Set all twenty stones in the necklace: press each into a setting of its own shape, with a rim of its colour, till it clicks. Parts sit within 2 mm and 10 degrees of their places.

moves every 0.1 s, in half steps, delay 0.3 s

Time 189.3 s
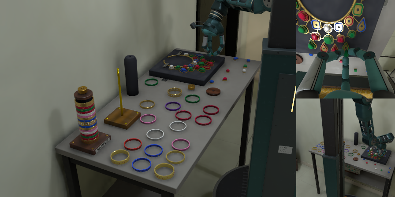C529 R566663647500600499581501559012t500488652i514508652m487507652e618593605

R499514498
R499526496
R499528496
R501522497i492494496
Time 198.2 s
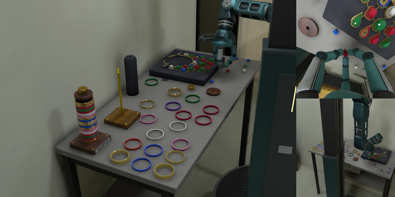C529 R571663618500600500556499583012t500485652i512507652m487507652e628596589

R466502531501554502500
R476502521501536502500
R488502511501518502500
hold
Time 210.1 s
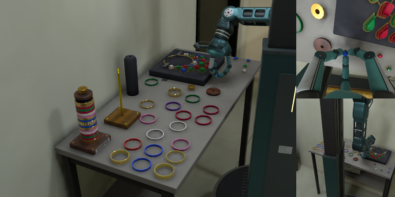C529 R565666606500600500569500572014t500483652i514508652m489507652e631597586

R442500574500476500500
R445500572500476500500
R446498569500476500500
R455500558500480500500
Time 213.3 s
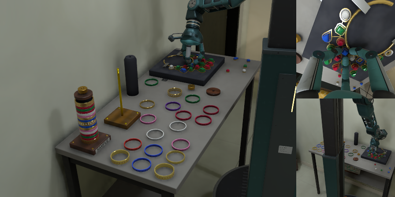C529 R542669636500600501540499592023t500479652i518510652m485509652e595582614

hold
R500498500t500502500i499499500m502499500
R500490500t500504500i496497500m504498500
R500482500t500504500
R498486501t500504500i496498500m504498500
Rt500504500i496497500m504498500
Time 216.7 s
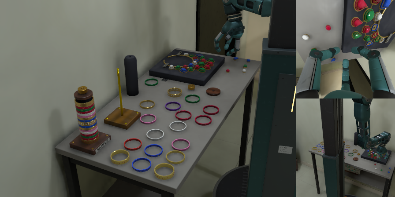C529 R587661650480594527435466568036t500474652i523513652m477513653e626596594

R590520535478448469500
R567534527474454477500
R537544515474460484500
R515530507484476491500
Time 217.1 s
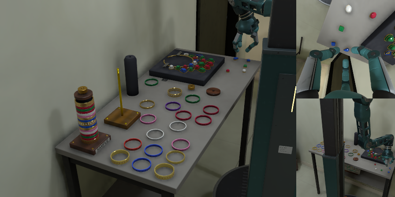C529 R607663657494599513406489534036t500474652i523513652m477513653e626595598

R504512502495492496500
R500502500
R500500500502500499500
hold
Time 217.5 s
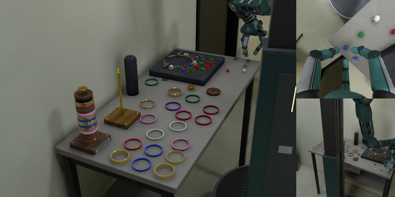C529 R612670659499600500401499516036t500474652i523513652m477513653e623594604

hold
hold
hold
hold
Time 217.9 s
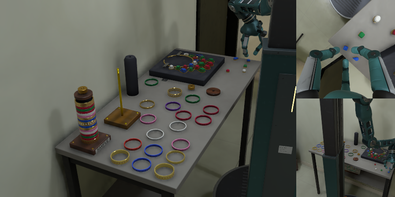C529 R612670658500600500401500516036t500474652i523513652m477513653e623594604

R500516500500506500500t500505500i496498500m505497500
R500532500500512500500
R498536501t500505500i496498500
R498532501500504500500t500505500i496498500m505497500
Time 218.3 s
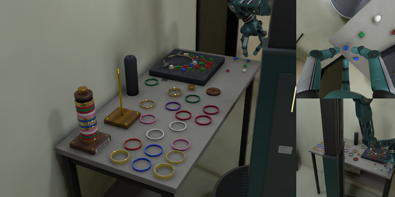C529 R612671659500600501402500518034t500475652i522513652m478513653e623594605

R500524500t500505500i496498500m505497500
R500514500t500505500i496498500m505497500
R500506500t500505500i496497500m505497500
Rt500505500i496498500m505497500
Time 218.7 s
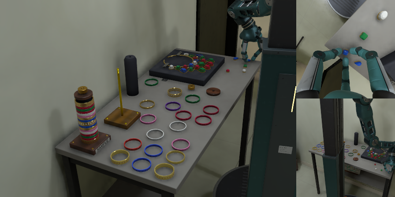C529 R612678659500600500402500522021t500482652i517510652m484509653e621592608

Rt500499500i499500500m505497500
R501504497t500503498i496497497m504497497
Rt500507496i491495495m508496495
hold
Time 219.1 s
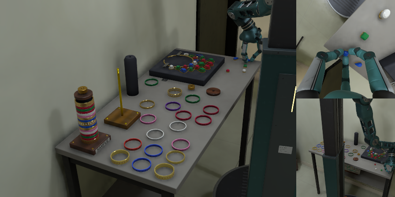C529 R612678659500600501402500522015t500485653i515509653m487507653e621592609

hold
R501470497500498500500
R492436496500494500500
R464424493500478500500i492495496
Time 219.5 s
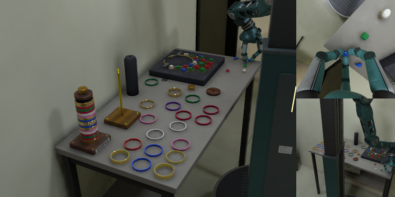C529 R612678659500600501402500522013t500486652i515508652m489507652e621592609

R436432488499460498500
R409456485499446498500
R394484483500440500500
R387498483500438500500
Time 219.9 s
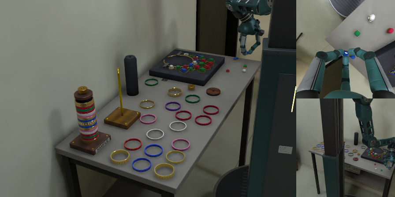C529 R605664657500600501400500506013t500486652i515508652m489507652e621594603

R384500483498440501500
R385500482498442501500
R388500482501444502500
R388500482501448502500
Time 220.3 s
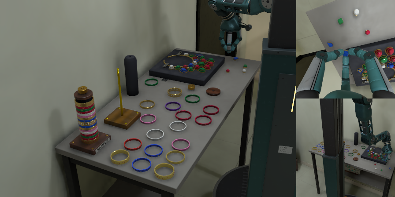C529 R582662654501600501407501463013t500486652i515508652m489507652e613592603

R389500484498454501500
R409500488498464501500
R436502491501474502500
R468502496501486502500
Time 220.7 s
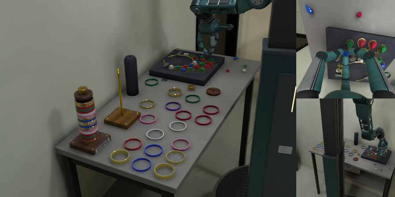C529 R561663650500600501425501433013t500486652i515508652m489507652e603589604

R491500497i492494496
R502500499i492494496
Ri492494496
Ri492494496
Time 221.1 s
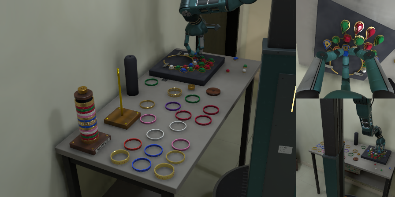C529 R549663649500600501437501422013t500486652i515508652m489507652e593584605

Ri492494496
Ri492494496
Ri492494496
R500502500i492494496
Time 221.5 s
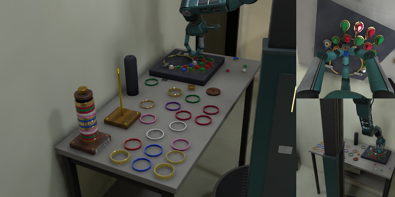C529 R549663649500600501437500422013t500486652i515508652m489507652e593584605

R499514503i492494496
R498526504497500499500i492494496
R499528503i492493496
R500522500i492493496
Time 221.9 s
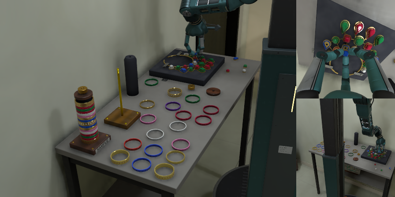C529 R549664649500600501437500422013t500486652i515508652m489507652e592583606

R500516500i493493496
R500510500i493493496
R500504500i492493496
Ri493493496
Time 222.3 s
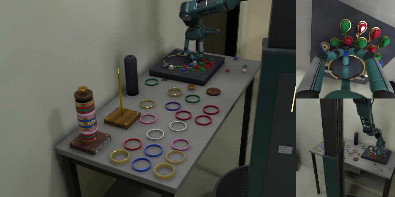C529 R549669649500600499437500422013t500486652i515508652m489507652e589581608

R500502500i493493496
Ri493493496
Rt500505498i494495497m505497498
R500502500500502500500t500502499i498498499m502499499
Rt500499500i501500500m499500500
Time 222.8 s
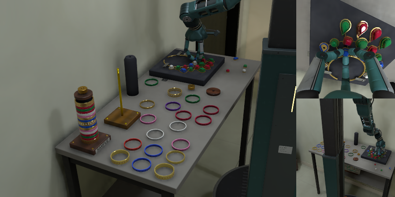C529 R549670649500600500437500422013t500486652i515508652m489506652e589580608

Rt500499500i501501500m499501500
Rt500498500i501501500m498501500
Rt500498500i502501500m497502501
R500500500t500497500i503501500m495503501
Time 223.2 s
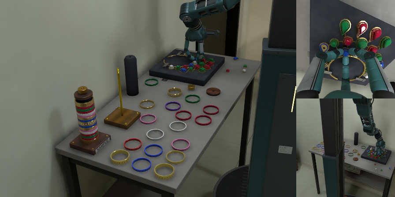C529 R549670649500600500436500423015t500484652i516509653m489507652e588580608

R500494500
R502490499i500500499m494503502
Ri499499500m496502501
Rt500499500
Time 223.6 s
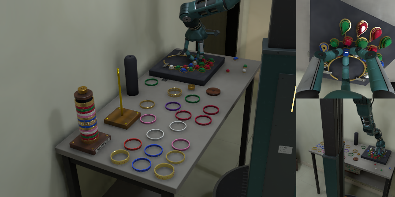C529 R549669649500600500436500423021t500481652i519511653m486508652e589580608

hold
hold
R500490500t500505500i495497500m505497500
R500480500t500505500
R501486497t500505500i495497500m505497500
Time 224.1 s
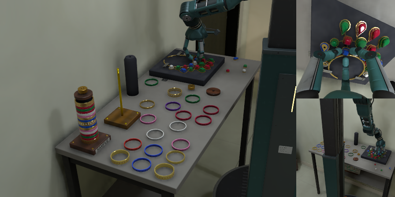C529 R549668649500600500436500423024t500480652i518510653m482510653e590581608

Rt500505500i495497500m505497500
Rt500505500i495497500m505497500
Rt500505500i495497499m505497499
R500502500t500505500i495497499m505497499
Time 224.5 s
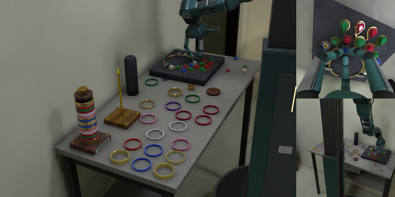C529 R549666649500600500436500423011t500486652i512507653m488507653e591582607

R502504499t500505500i495497500m505497500
R502510499t500502500i499499500m501499500
R503516498t500505498i494497497m506497497
R505520497t500508496i490494494m509495494
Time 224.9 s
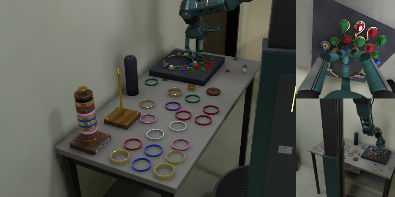C529 R549666649500600499436500423001t500491653i508504653m492504653e591582607

R507526495
R507530495
R508532494
hold
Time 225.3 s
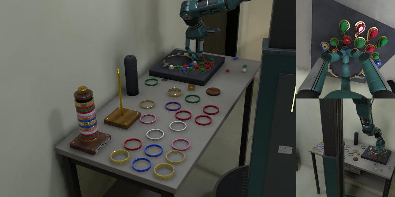C529 R549667649499600500436500423000t500492653i508504653m492504653e590581607

hold
R503508498t500507497i491495496m509495496
R503486501t500501498i496498497m504498497
R515474494499492498500t500491499i507504499m494504499
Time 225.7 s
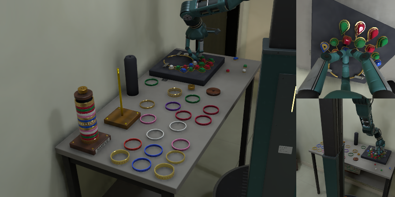C529 R549667649499600501436500423000t500492653i508504653m492504653e590581607

R534470486500484500500t500484500i514508500m486508500
R564482470500474500500t500485501i514508501m486508501
R583492462501466502500
R591498459500462500500
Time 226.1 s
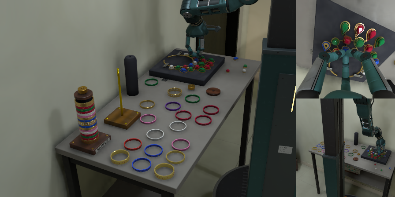C529 R551664648500600500439500420006t500487652i509505652m491505652e594585605

R589502460500464500500
R588510461500466500500
R582520463500466500500
R558532472500472500500
